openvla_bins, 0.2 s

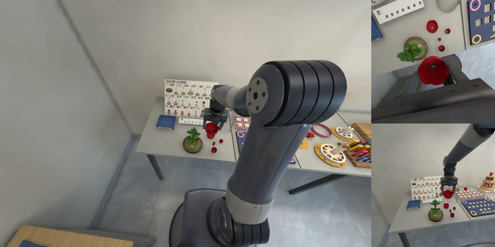R 145 20 702, 0 64 77, 99 8 -6, 75. Base. Head 6 50. Camera 824, 0 -64 -77

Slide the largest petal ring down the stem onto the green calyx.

117 123 132 128 128 128 170 128 128 128 128 128
